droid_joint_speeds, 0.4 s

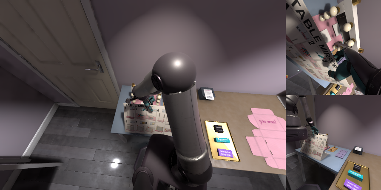R joints -53 38 -1 111 -38 41 47, 334 241 243, -25 -60 -76, 81 30 -50, 32, tips 14 23 124, 21 70 125, 5 69 125, -10 42 59, -22 41 54. Torso joints 834. Base. Camera 6 181 945, 49 19 -85, 36 -93 0

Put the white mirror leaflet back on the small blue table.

[0.03, -0.08, 0.08, -0.20, 0.12, 0.26, -0.17, 0.62, 0.001, -0.002, 0.001, 0.004, 0.007, 0.000, 0.001, 0.008, 0.000, 0.000, 0.001, 0.005, -0.001, -0.001, 0.007, 0.000, 0.000, 0.000, 0.000]
